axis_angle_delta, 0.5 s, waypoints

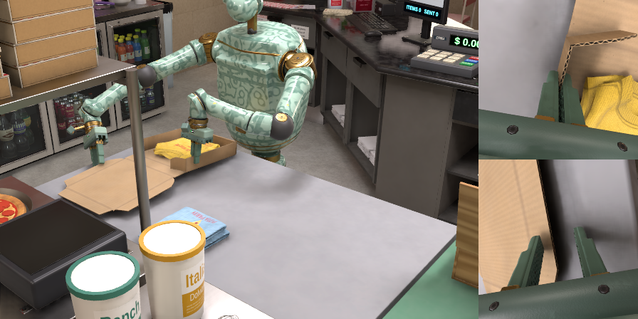R 720 -172 879, 34 61 -72, 6 -78 -63, 37. L 510 124 916, 18 2 -98, 8 -100 -1, 3. Base. Camera 1730 1556 1810, -64 -64 -43, -70 71 -1

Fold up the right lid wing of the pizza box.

right position: 0.0 0.1 -0.1; rotation: 0.84 0.55 0.01 0.3
left position: -0.1 -0.1 0.4; rotation: -0.05 -1.00 0.00 1.6; gripper: 0.4
base: 0.0 0.0 0.0
